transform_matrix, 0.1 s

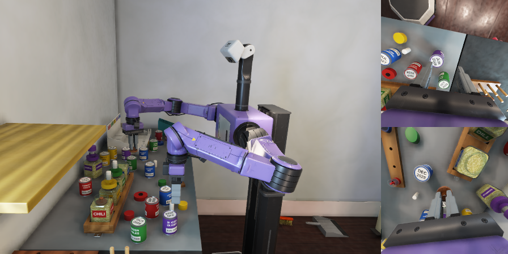R 561 -118 160, 0 0 -100, 90 43 -1, 13. L 389 387 160, 0 1 -100, 11 99 1, 57. Base. Camera 476 1222 627, -15 -95 -26, -99 14 4
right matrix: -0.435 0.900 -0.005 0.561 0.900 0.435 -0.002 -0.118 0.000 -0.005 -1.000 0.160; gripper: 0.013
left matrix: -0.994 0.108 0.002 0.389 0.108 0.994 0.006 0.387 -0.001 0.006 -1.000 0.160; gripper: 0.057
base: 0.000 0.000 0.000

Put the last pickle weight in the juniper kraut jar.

right matrix: -0.435 0.900 0.004 0.593 0.900 0.435 0.001 -0.069 -0.001 0.004 -1.000 0.171; gripper: 0.009
left matrix: -0.999 0.047 0.000 0.375 0.047 0.999 -0.006 0.330 0.000 -0.006 -1.000 0.129
